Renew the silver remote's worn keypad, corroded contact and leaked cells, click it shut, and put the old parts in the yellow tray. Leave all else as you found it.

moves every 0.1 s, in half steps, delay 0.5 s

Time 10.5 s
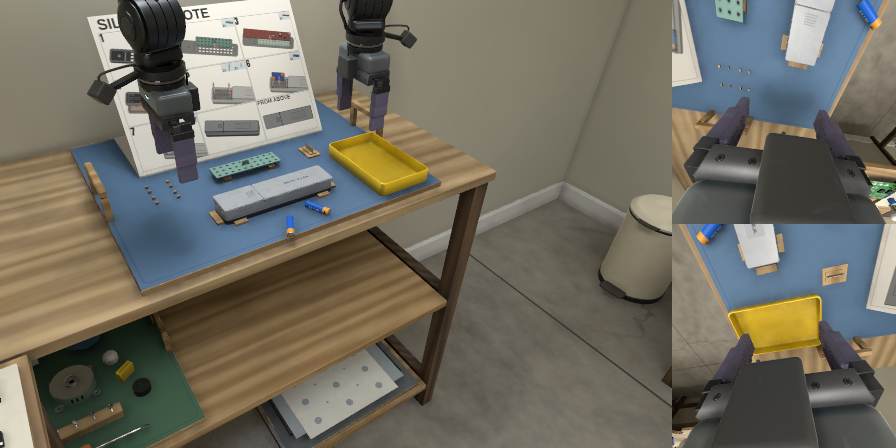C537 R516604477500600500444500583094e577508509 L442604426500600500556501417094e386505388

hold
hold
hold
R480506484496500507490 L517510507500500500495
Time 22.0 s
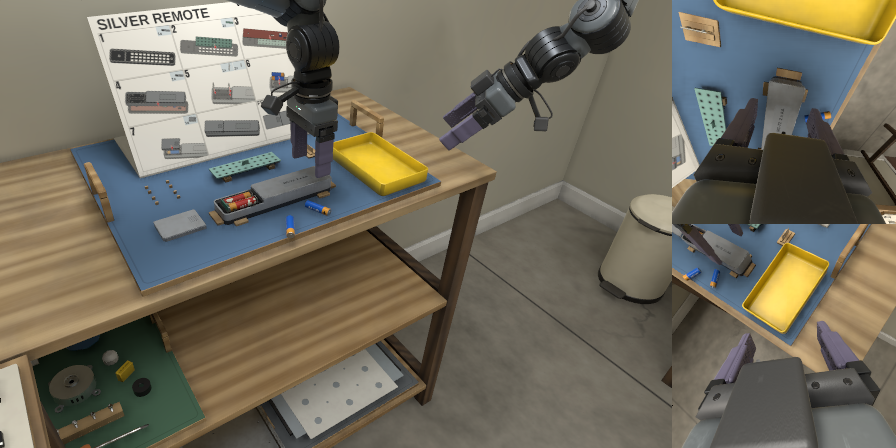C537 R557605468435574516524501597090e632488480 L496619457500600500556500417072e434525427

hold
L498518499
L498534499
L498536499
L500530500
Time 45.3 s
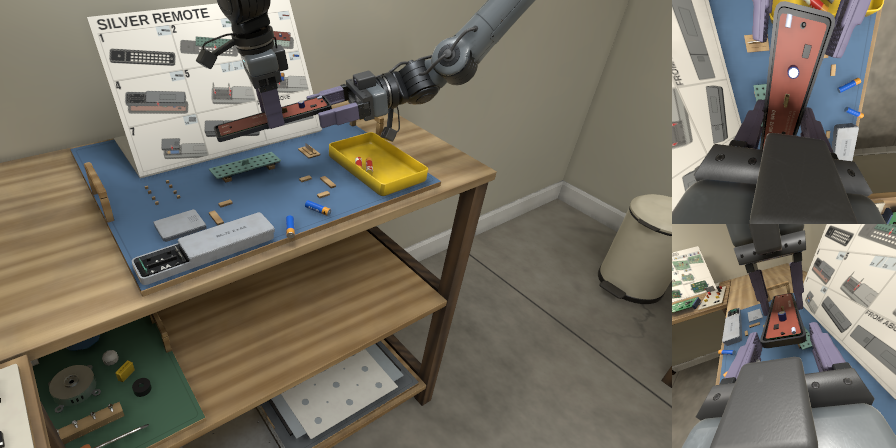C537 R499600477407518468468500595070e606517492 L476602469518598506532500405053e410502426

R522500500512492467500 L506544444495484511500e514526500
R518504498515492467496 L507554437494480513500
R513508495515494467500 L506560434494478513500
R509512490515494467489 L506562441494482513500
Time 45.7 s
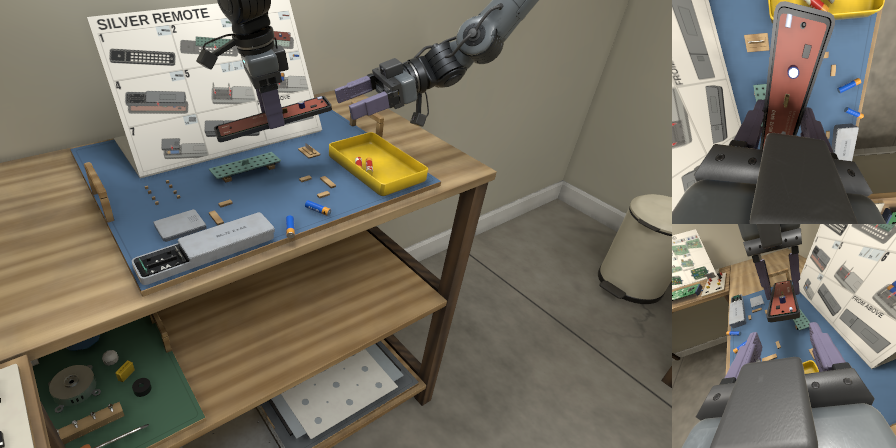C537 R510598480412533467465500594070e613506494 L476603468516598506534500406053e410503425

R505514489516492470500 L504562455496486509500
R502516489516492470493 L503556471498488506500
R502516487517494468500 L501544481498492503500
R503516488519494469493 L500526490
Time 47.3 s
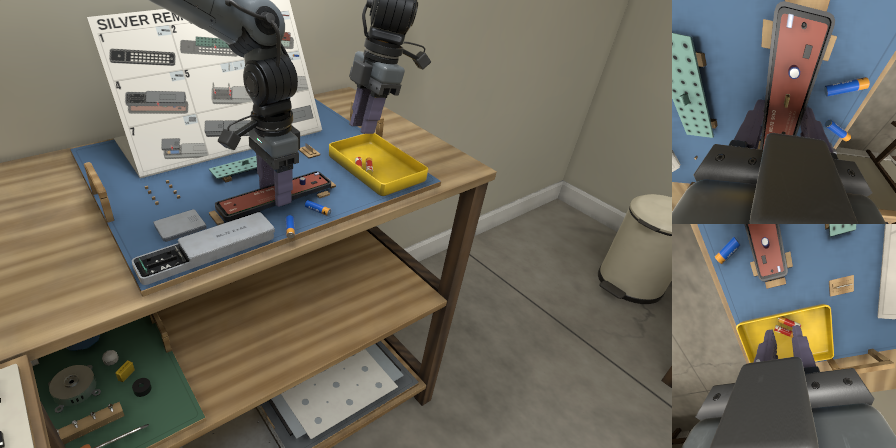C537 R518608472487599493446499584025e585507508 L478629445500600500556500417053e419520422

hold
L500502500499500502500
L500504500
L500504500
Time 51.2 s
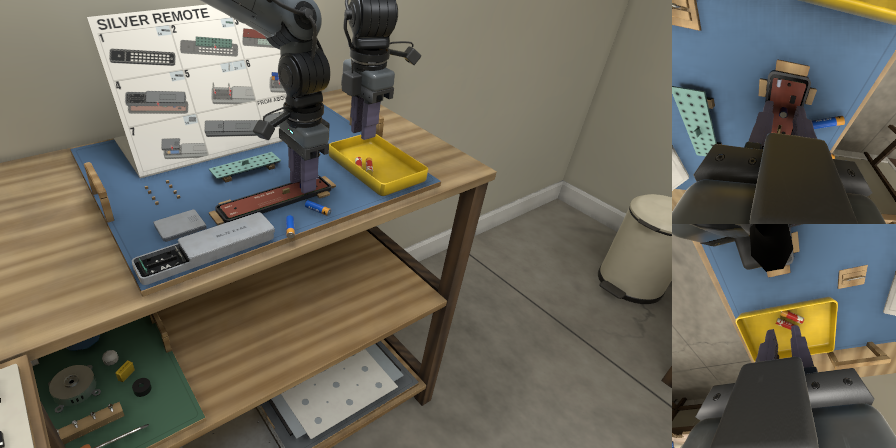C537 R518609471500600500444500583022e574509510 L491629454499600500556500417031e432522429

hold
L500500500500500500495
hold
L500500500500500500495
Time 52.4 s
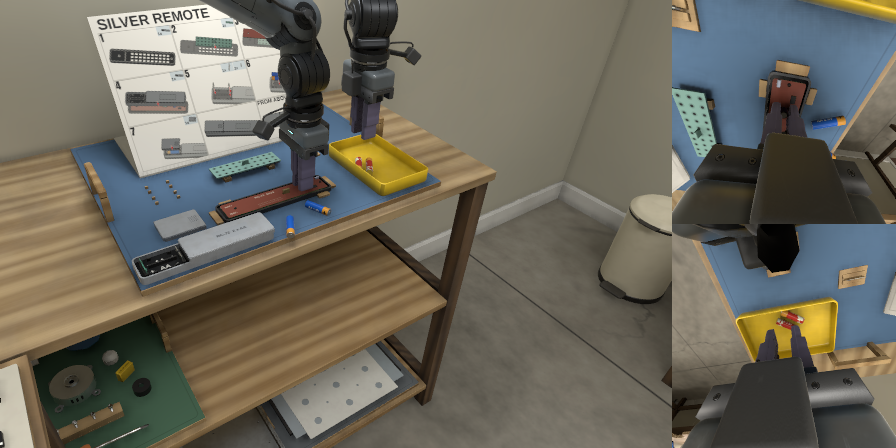C537 R518609471500600500444500583022e574509510 L491629454499600500555500417012e432521429

L500490500
L500482500
L498478499
L498474496
L488464492
L476456486
L452464470500498500500
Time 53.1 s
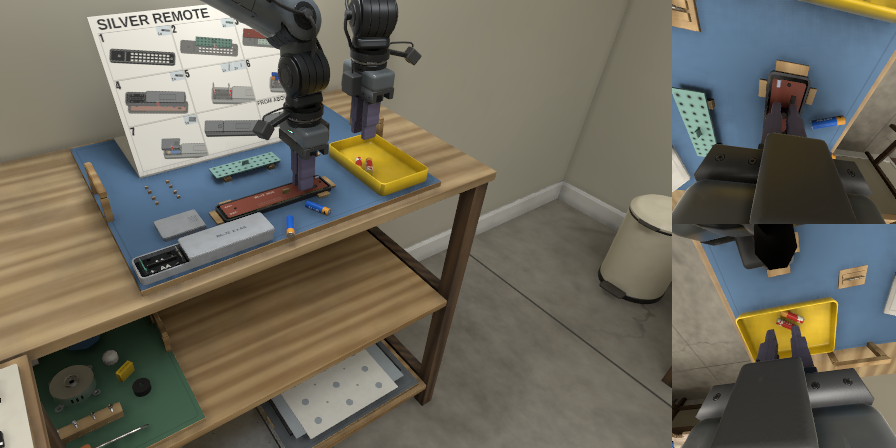C537 R518609471500600500444500583022e574509510 L491627454499600500555500417011e431521429

R497502498 L432478454e428478468
R480508487 L422488445e420476458
R461514476 L420494443
R441524462 L417496444
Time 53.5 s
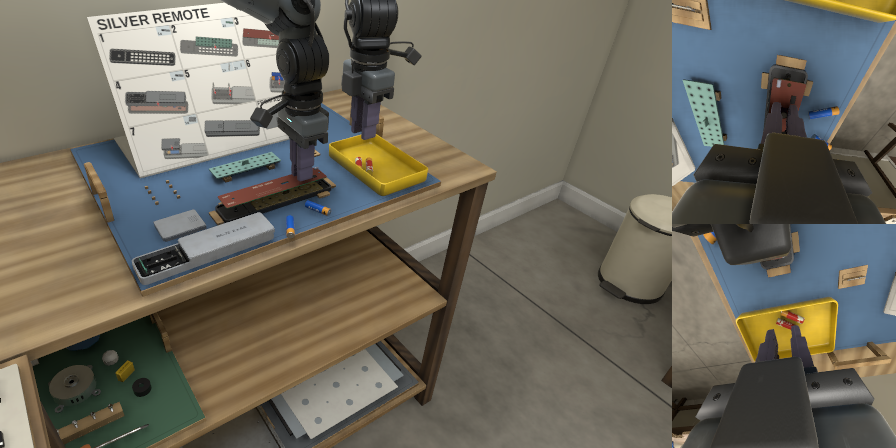C537 R519609471500600500444500583022e574509510 L489620453500600500555501417011e426517429

R426530452 L419496445
R417530448 L422496447
R418532447e403536466 L429496452e442472439
R421530449e410530461 L445496463498500499500
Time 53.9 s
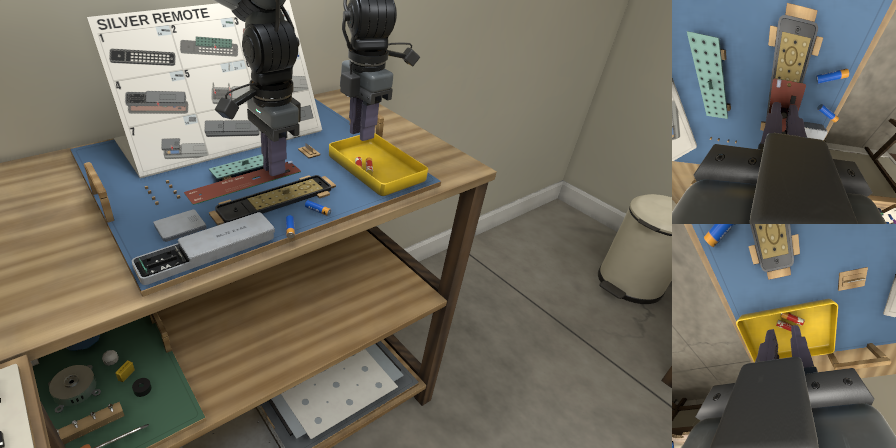C537 R516610469500600500444500583022e569511509 L474616442500600501556501417011e409513419

R428528453e422528459 L464498475
R444522465 L483500486
R461514476
R481506489
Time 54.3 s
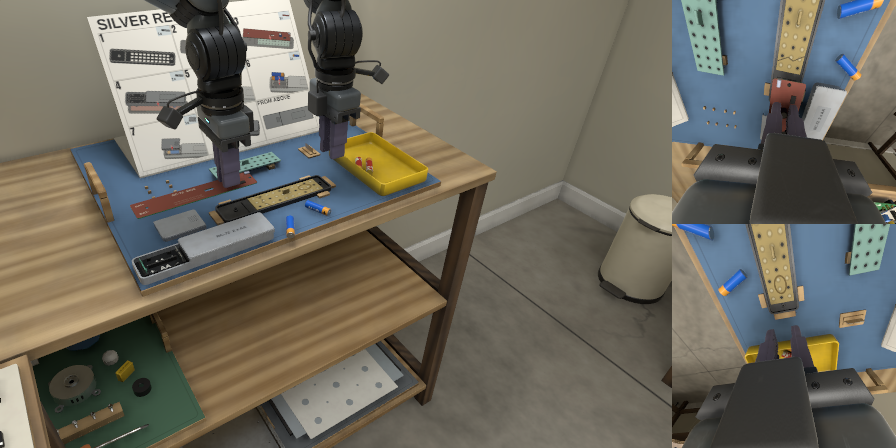C537 R499617459500600500444500583022e548520503 L456615431500600501556501417011e395508405

hold
hold
hold
R499514502
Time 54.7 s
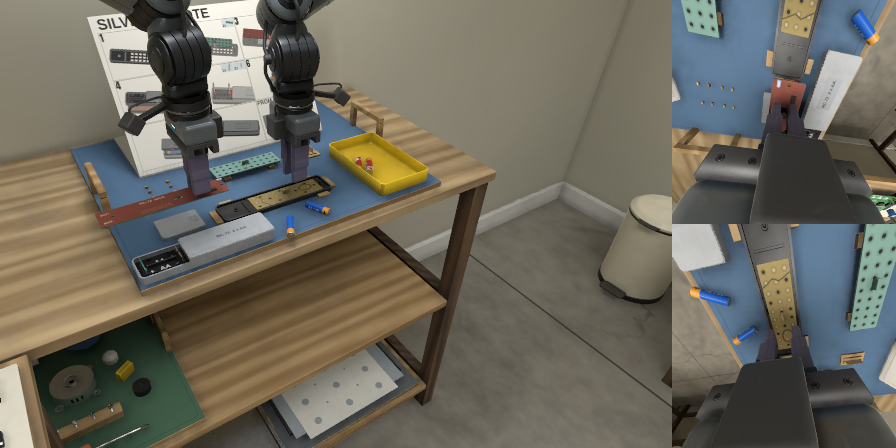C537 R485623450500600500444500583022e535525495 L449614426500600500556500417011e391506400

R497528501500502500500
R498530499
R498526499
R500514500
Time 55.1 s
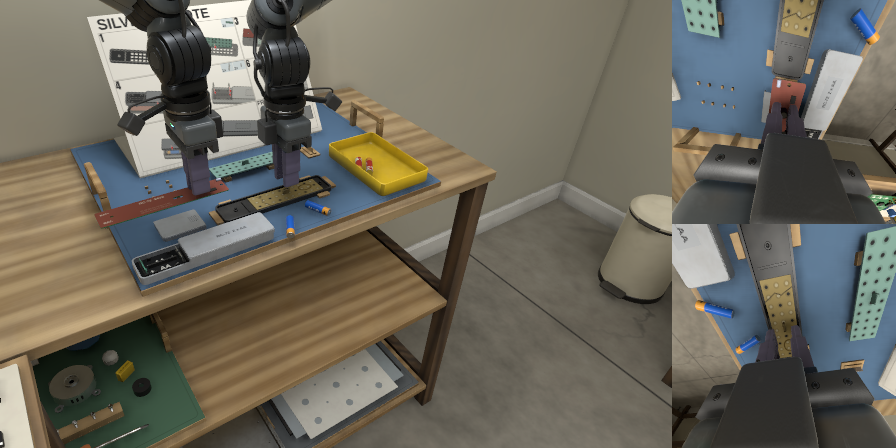C537 R483623449500600500444500583022e534525495 L450614426500600500556500417011e391506400

hold
R502500501
R502500501500500500478
R500500500
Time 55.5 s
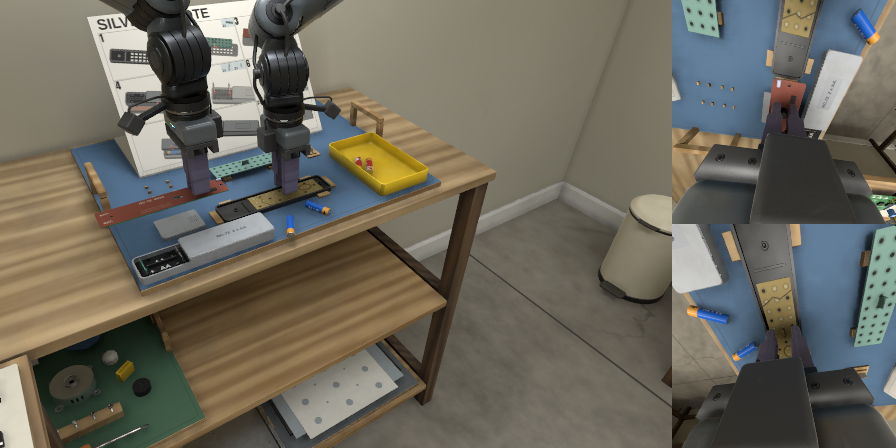C537 R483628449500600500445500583022e534528492 L449614426500600500556500417011e391506400

hold
hold
hold
hold
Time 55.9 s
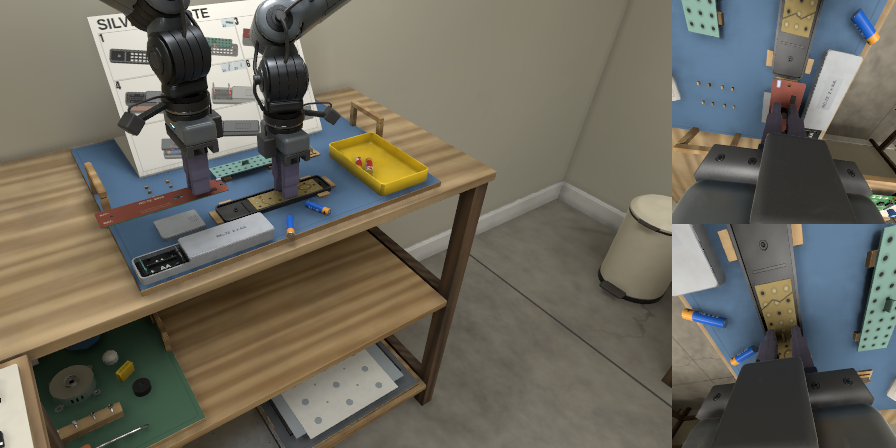C537 R483630449500600500445500583022e534528492 L450614426500600500556500417011e391506400

hold
hold
R500490500
R502476501
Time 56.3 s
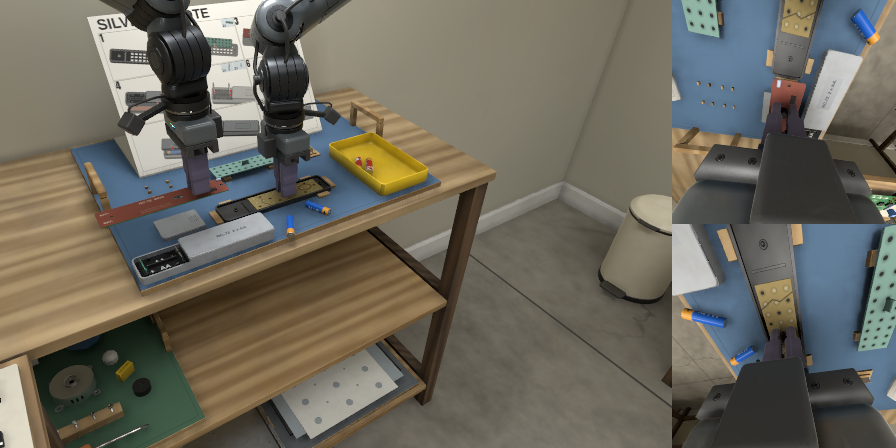C537 R483630449500600500445500583003e534528492 L450614426500600500556500417011e391506400

R507458504
R513446509500504500500
R522454515500514500500
R530470520500524500500e530484523
R533486522500530500500
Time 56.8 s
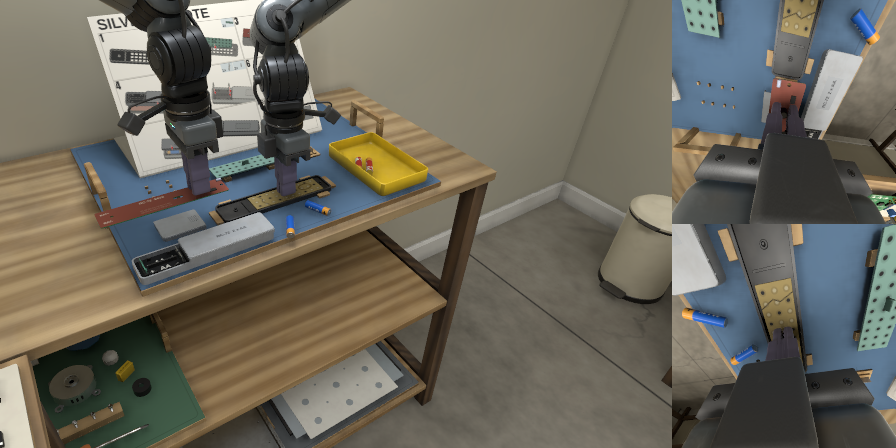C537 R483628449500600500445500583003e534527493 L450614426500600500556500417011e391506400

R535496524500534500500
R536500522500536500500
R536500522500536500500
R535500524500538500500
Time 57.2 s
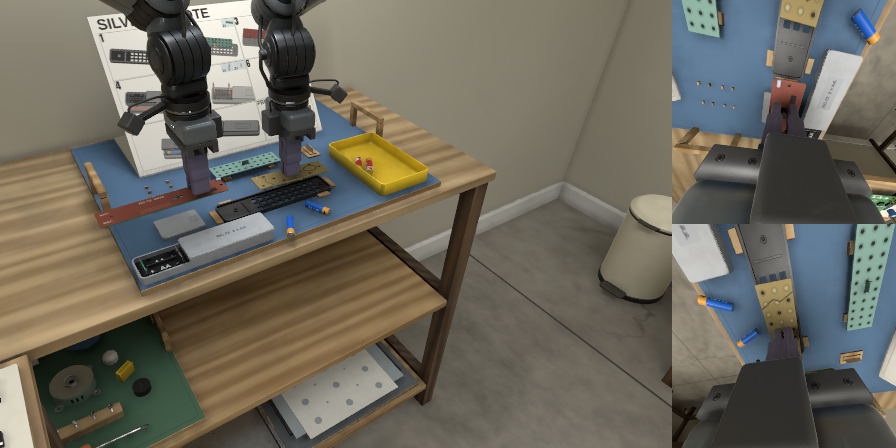C537 R487618451499600500451500587003e540523498 L449614426500600500556500417011e391506400

R536500525498536499500
R536500525498536499500
R535498524500536500500
R536500522500536500500
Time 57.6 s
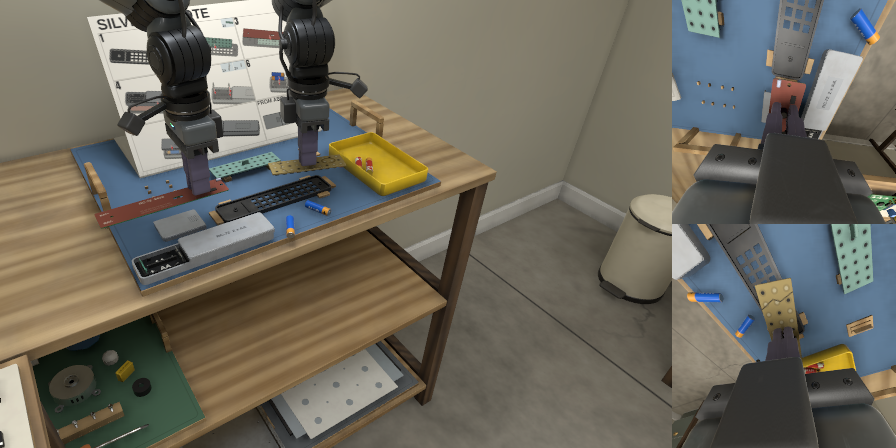C537 R493617456499600500472500596003e547523501 L450614426500600500556500417011e391506400

R536500522500536500500
R536500525500538500500e544488506
R536500525500538500500
R535498524500536500500
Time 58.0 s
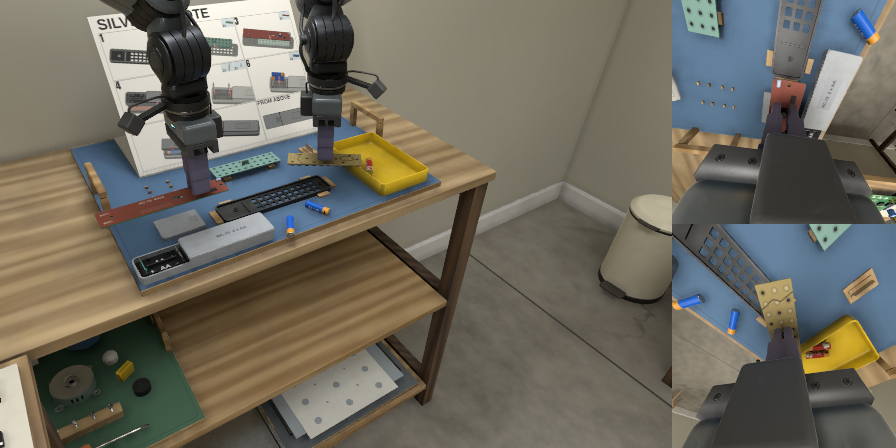C537 R502617462500600500504500600003e561523503 L450614426500600500556500417011e391506400

R536498522500536500500
R535500524500536500500
R535500524500536500500
R536500525500536500500
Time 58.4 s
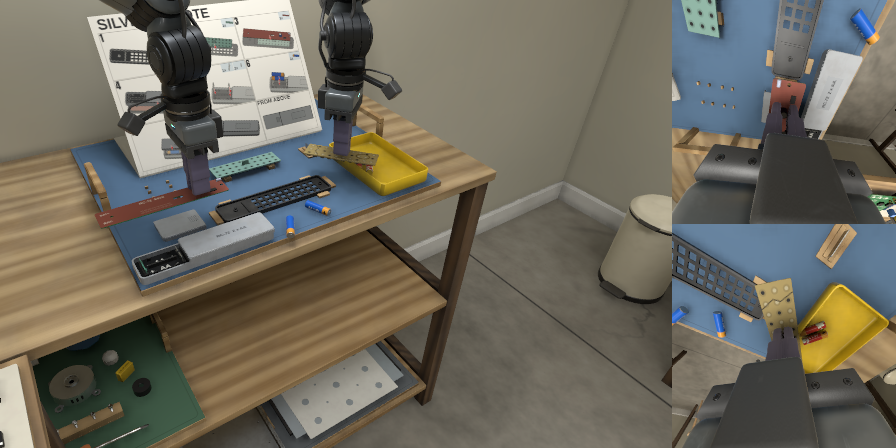C537 R510617467500600500532500595003e571521504 L449614426500600500556500417011e391506400

R538500523500536500500
R541506525500534500500
R543512529500530500500
R541514528500522500500
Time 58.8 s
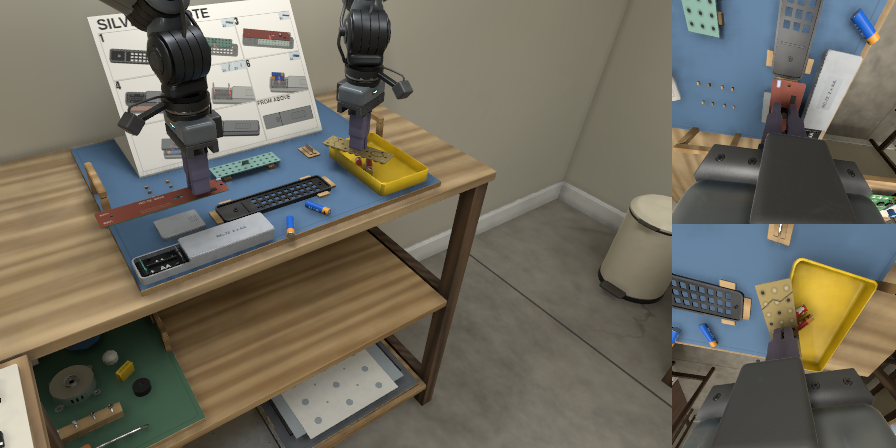C537 R518616472500600500557500582003e581518503 L450614426500600500556500417011e391506400

R533514522500514500500e527484496
R518510512
hold
hold
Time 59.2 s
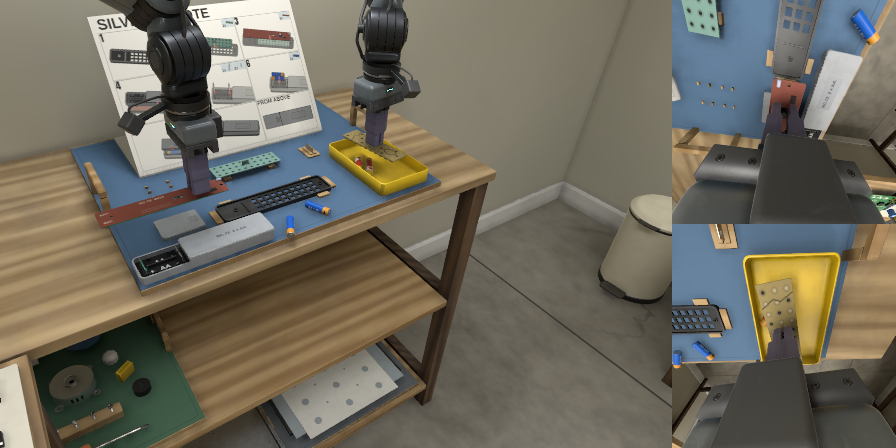C537 R527617478500600500577500564003e592515501 L449614426500600500556500417011e391506400

hold
hold
R500520500
R500540500
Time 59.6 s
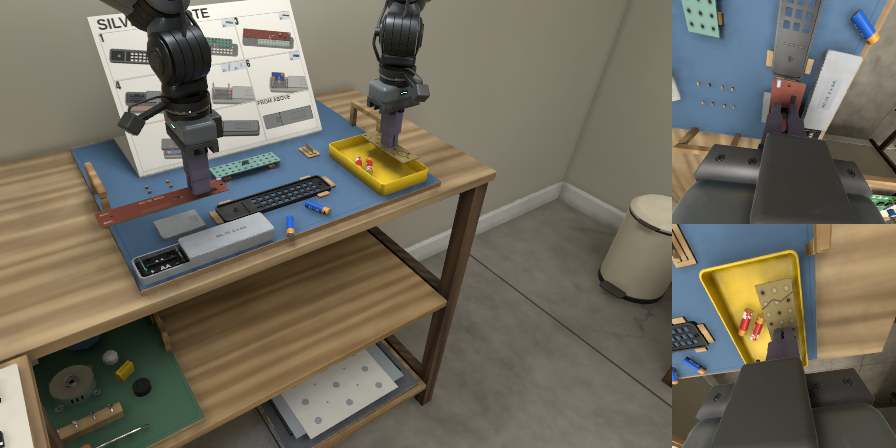C537 R533620482500600500583500556003e596513501 L450614426500600500556500417011e391506400

R498542499
R500532500502500501517
R500518500
hold
hold
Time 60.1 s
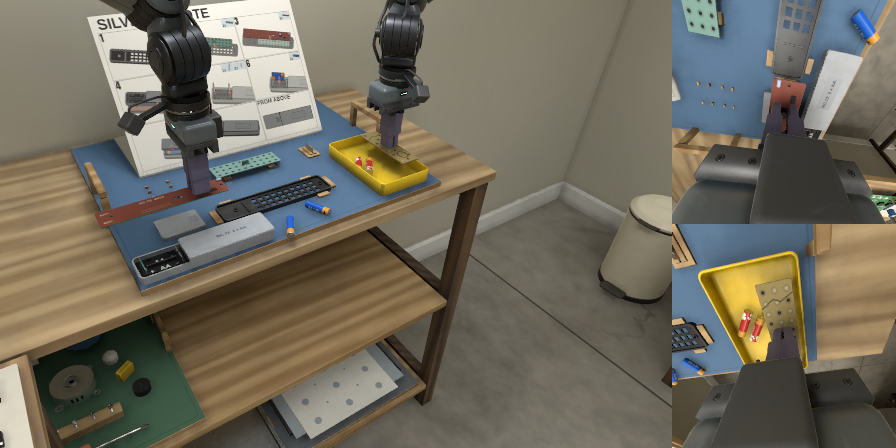C537 R533623482500600500582500557003e595515500 L450614426500600500556500417011e391506400

hold
hold
hold
hold
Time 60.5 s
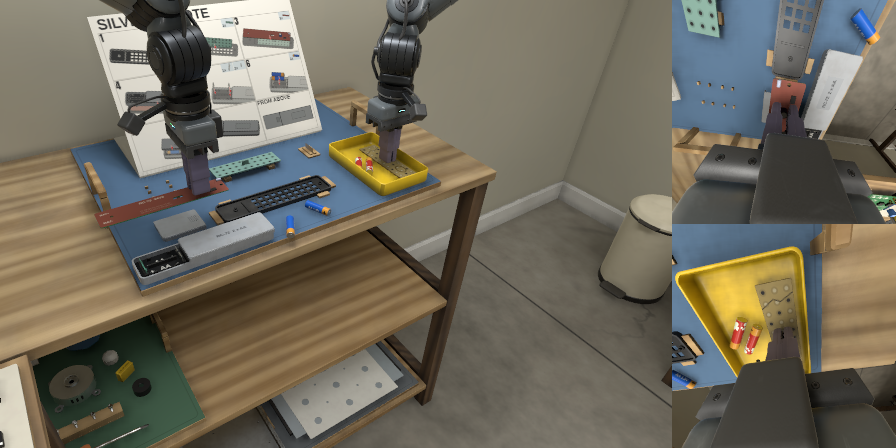C537 R533629482500600500582500557003e594517499 L450614426500600500556500417011e391506400

R500476500
R499454502
R490446500500494500500
R479452495498486499500
R463470494500476500500
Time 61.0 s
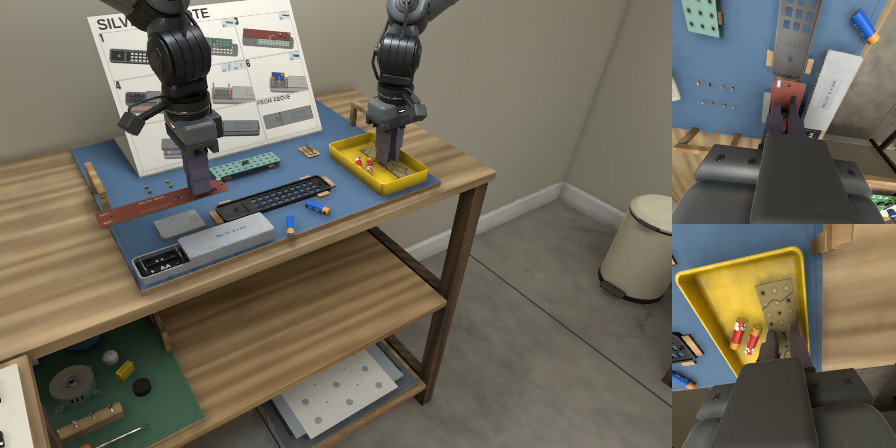C537 R533629482500600500582500557020e594517499 L450614426500600500556500417011e391506400

R451490494500468500500e448508516
R447500493500466500500
R446500495500466500500
R448502491499464497500
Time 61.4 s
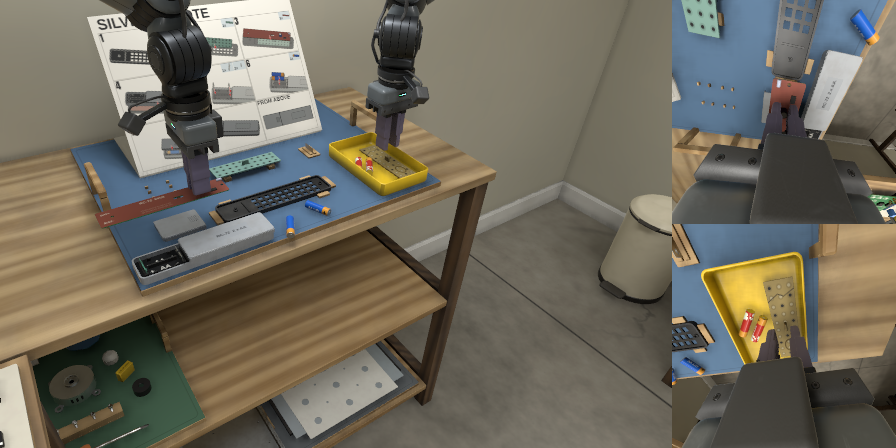C537 R530618481500600500579500561020e595514501 L450614426500600500556500417011e391506400

R447502493500464500500
R448500491500466500500
R448500491500466500500
R445500492500466500500
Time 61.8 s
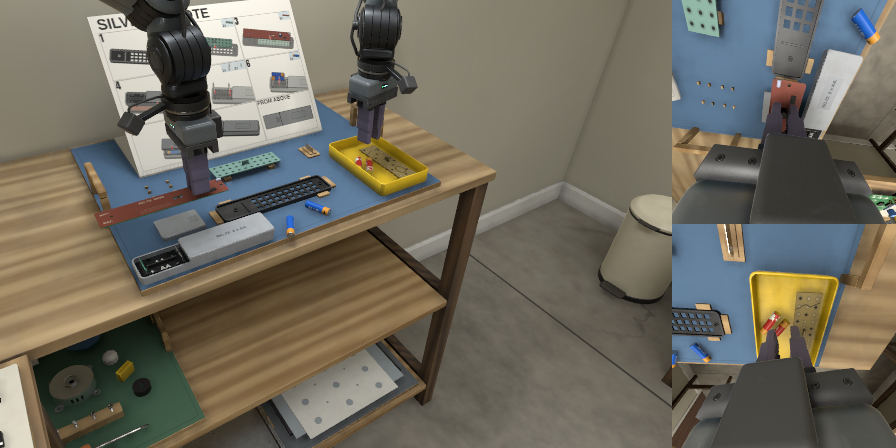C537 R519617480499600500562500579020e583516504 L450614426500600500556500417011e391506400

R447500493500466500500
R447500493500466500500e441498501
R447500493500464500500e440496500
R447500493500464500500e443498498
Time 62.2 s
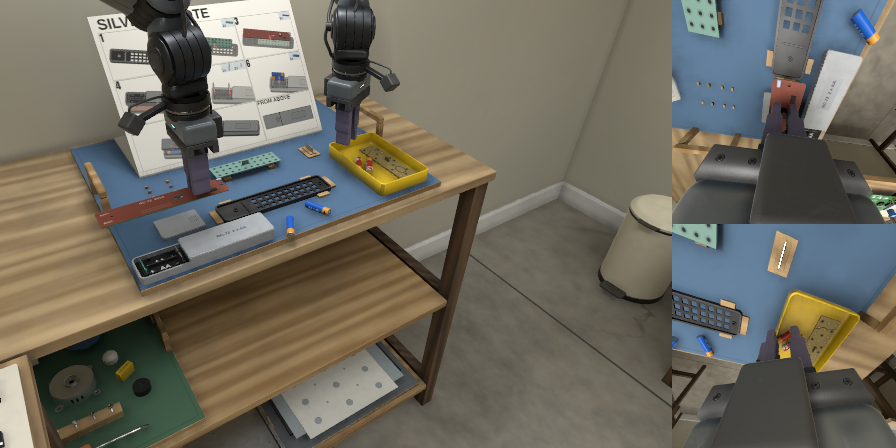C537 R508617478500600500538500592020e571519505 L450614426500600500556500417011e391506400

R448500491500466500500e446498495
R447500493500466500500
R447500493500466500500
R448500491500466500500
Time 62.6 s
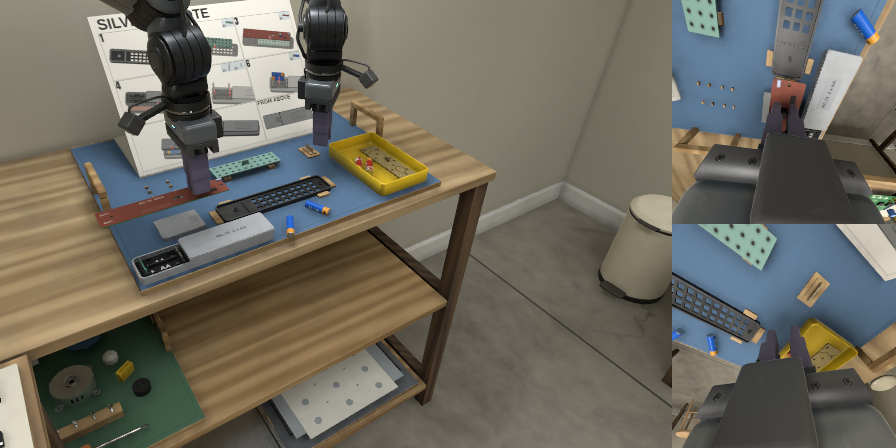C537 R496617477500600500512500599020e558519505 L449614426500600500556500417011e391506400

R447500493502466501500
R447500493502464501500
R447502493500466500500
R445508492500468500500
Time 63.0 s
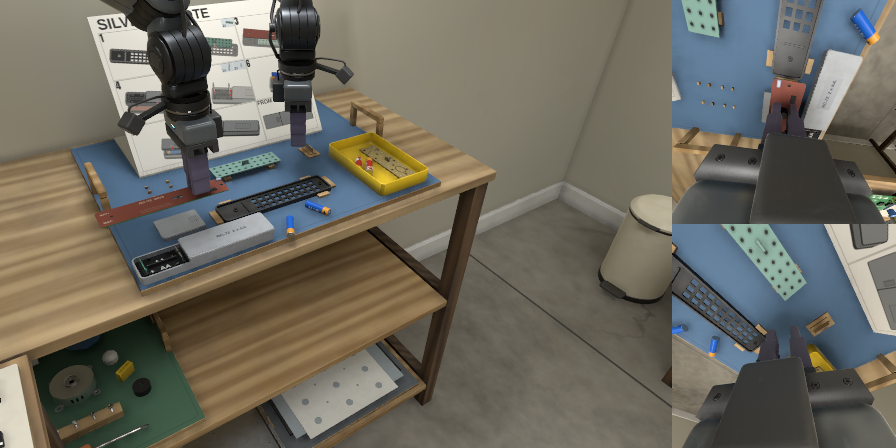C537 R484617475500600500485500599020e545518503 L449614426500600500556500417011e391506400

R445514492500472500503
R453516490500480500500
R464516493500486500500
R482512495
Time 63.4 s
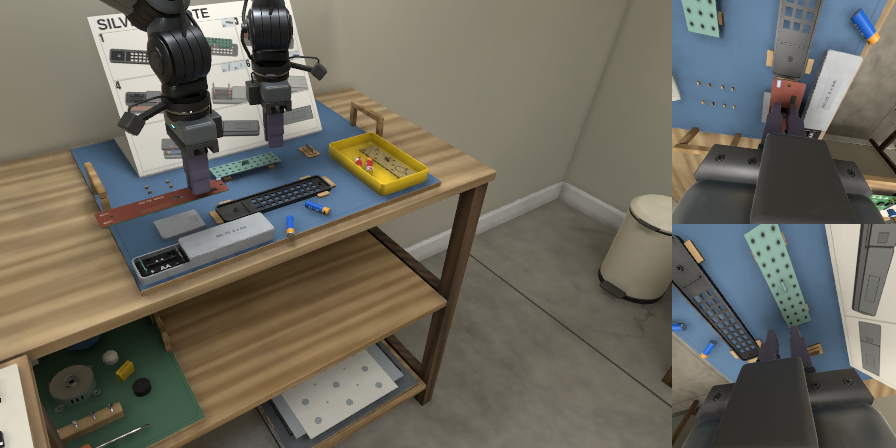C537 R472617473500600500459500591020e533517500 L450614426500600500556500417011e391506400

hold
hold
hold
hold
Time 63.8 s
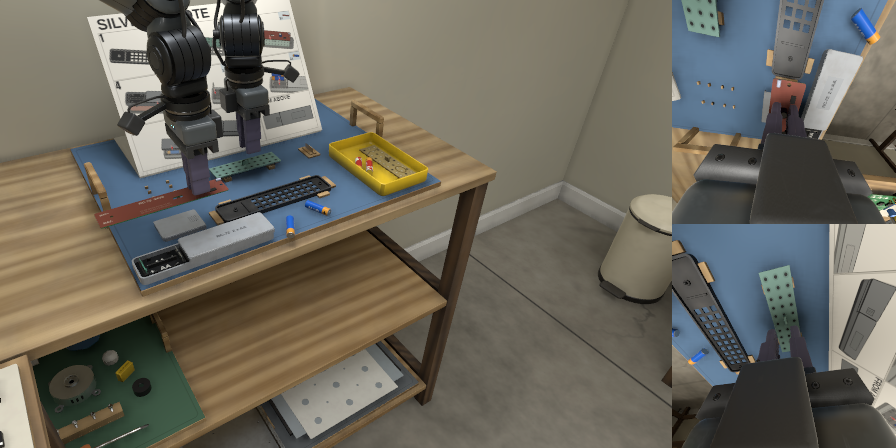C537 R462621471500600500444500583023e523518494 L449614426500600500556500417011e391506400

hold
R497514501
R497528501
R498530499
R500524500
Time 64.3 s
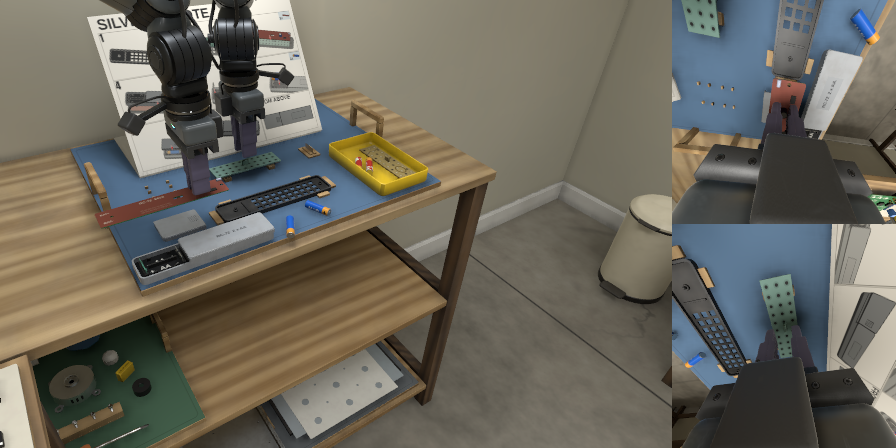C537 R461621471500600500444500583023e522518493 L449614426500600500556500417011e391506400

R500514500
hold
hold
R500500500500500500477
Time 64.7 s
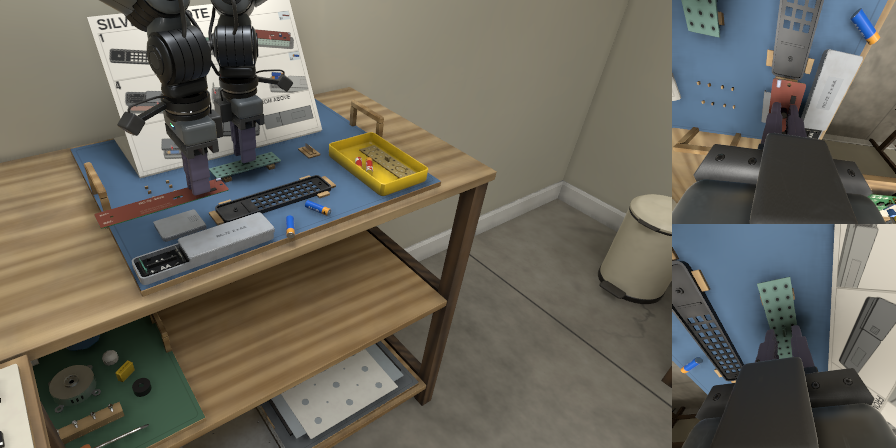C537 R461626471500600500444500583023e521520491 L449614426500600500556500417011e391506400

hold
hold
hold
hold
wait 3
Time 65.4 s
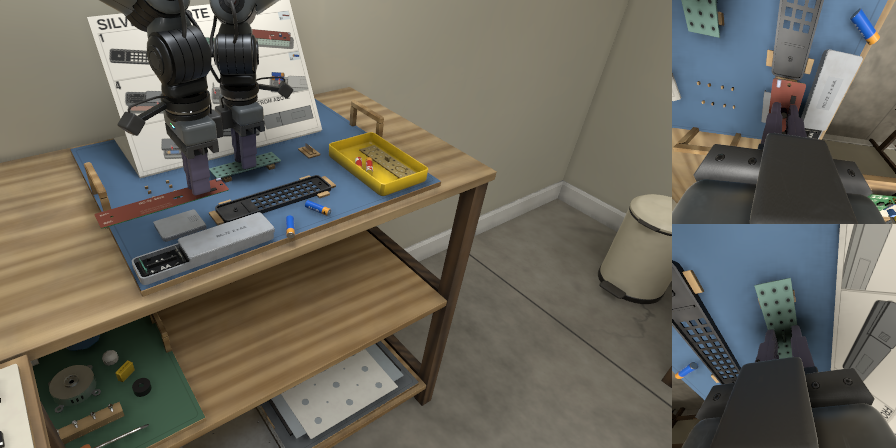C537 R461628471500600500444500583023e521521490 L450614426500600500556500417011e391506400

R500488500
R501478498e503484514
R511474491
R526478476500500500500
R544488457
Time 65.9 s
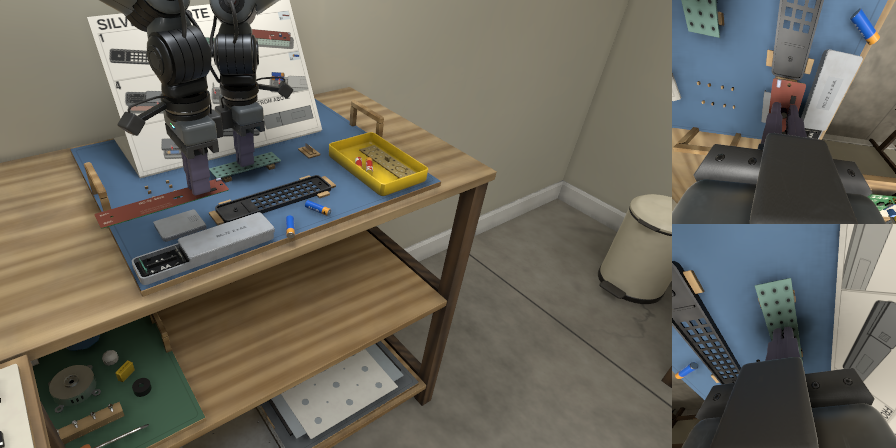C537 R461628471500600500444500583003e521521490 L450614426500600500556500417011e391506400

R558498443
R564502437
R564502437
R554508445e523516498
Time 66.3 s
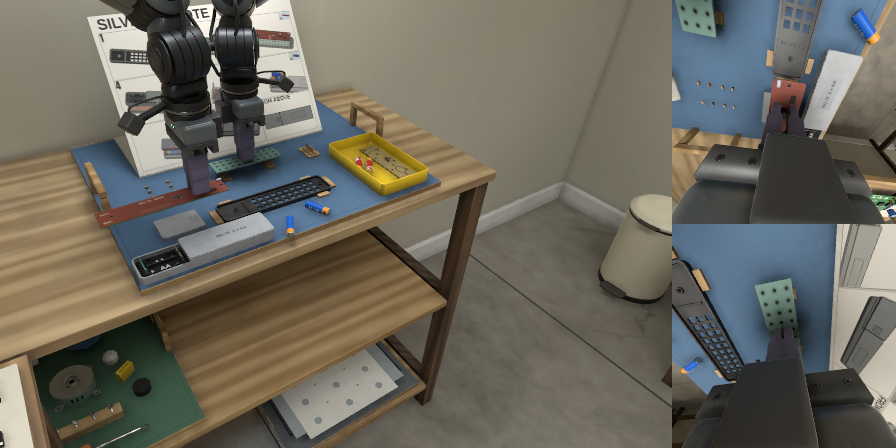C537 R462623470500600500444500583003e523519494 L449614426500600500556500417011e391506400

R545514455e513514495
R527520475
R512524489
R501516498
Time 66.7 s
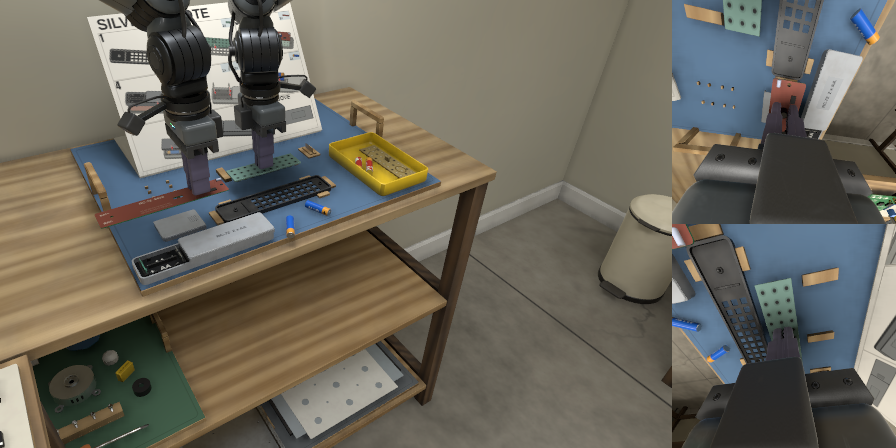C537 R475622457500600500444499583003e531523495 L450614426500600500556500417011e391506400

hold
hold
hold
R500502500
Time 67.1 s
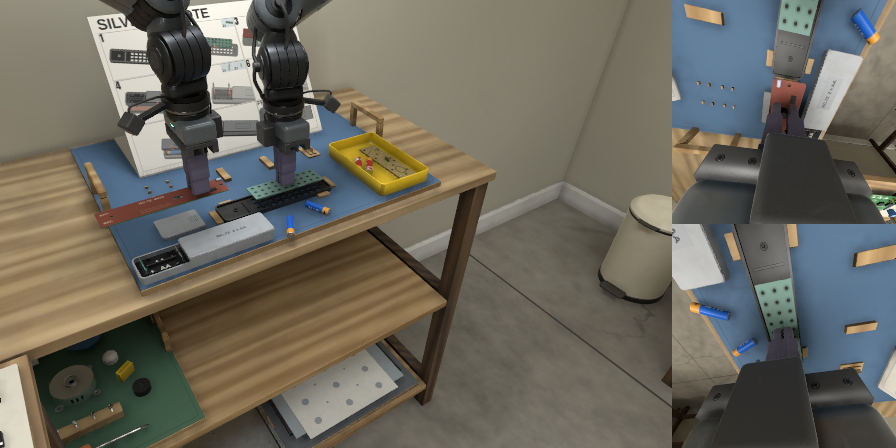C537 R483626449500600500444500583003e534526494 L450614426500600500556500417011e391506400

R497506501499500502500
R498508499
R500506500
R500506500
R500506500
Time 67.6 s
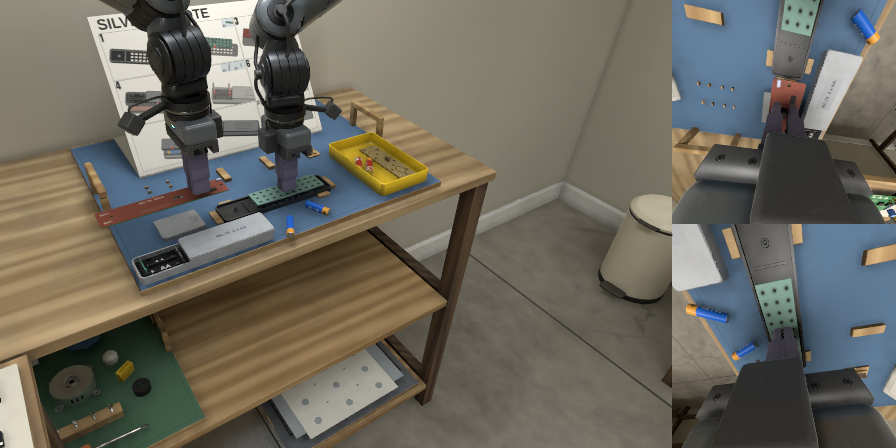C537 R483627449500600500444500583003e534526493 L450614426500600500556500417011e391506400

hold
R500504500
hold
hold
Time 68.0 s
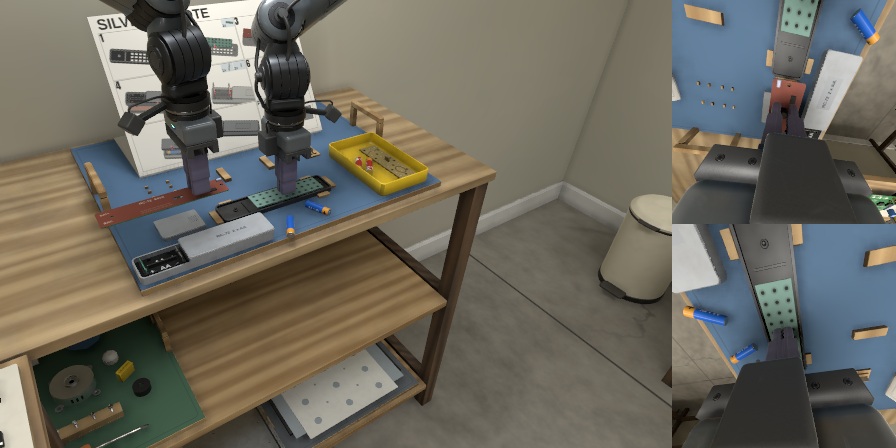C537 R483629449499600500444500583003e534527493 L450614426500600500556500417011e391506400

hold
R500502500499500502517
hold
hold
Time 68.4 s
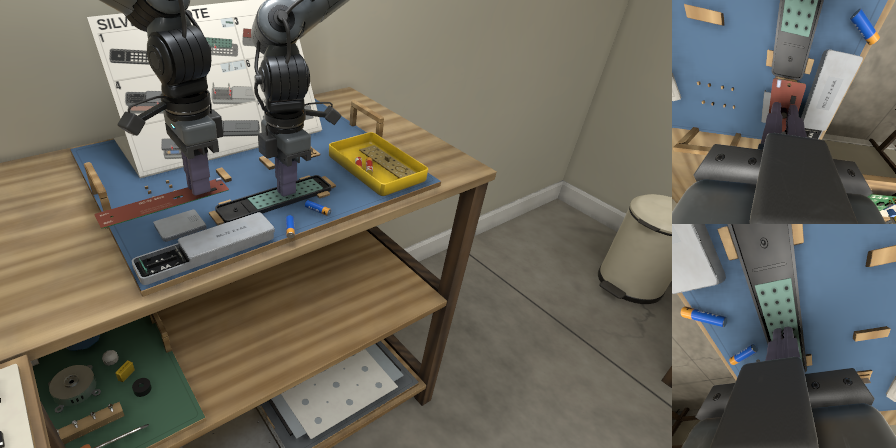C537 R483630449500600500444500583003e534527493 L449614426500600500556500417011e391506400

hold
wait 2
R500486500
R500466500
R508450506500500500503
